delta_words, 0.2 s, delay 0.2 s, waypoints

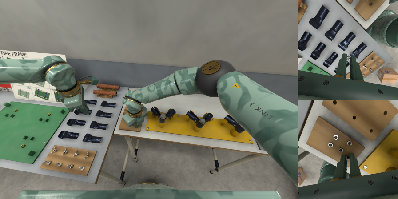R -64 558 290, 0 100 -1, 77 1 64, 9. L -282 419 289, 0 100 0, 35 0 -94, 9. Base. Head 0 50. Camera 585, 0 77 64, 100 0 0

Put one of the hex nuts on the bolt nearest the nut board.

R up 48 away 1 ccw 1 close 9 L right 1 away 1 close 9 B500500500 E502500
